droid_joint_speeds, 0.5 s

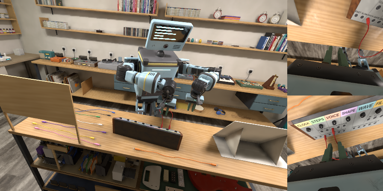R joints 118 22 -100 80 111 -88 -94, 513 -100 213, -16 7 -98, -50 -86 2, 19. L joints 116 23 -97 85 104 -96 -148, 493 117 208, -15 8 -99, -50 -87 1, 19. Torso joints 476. Base. Camera 1167 -455 719, -84 26 -47, 25 96 8

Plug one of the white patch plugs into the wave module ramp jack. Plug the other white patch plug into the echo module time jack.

[0.00, 0.00, 0.00, 0.00, 0.00, 0.00, 0.00, 0.83, 0.00, 0.00, 0.00, 0.00, 0.00, 0.00, 0.00, 0.83, 0.000, 0.011, -0.061, -0.200]
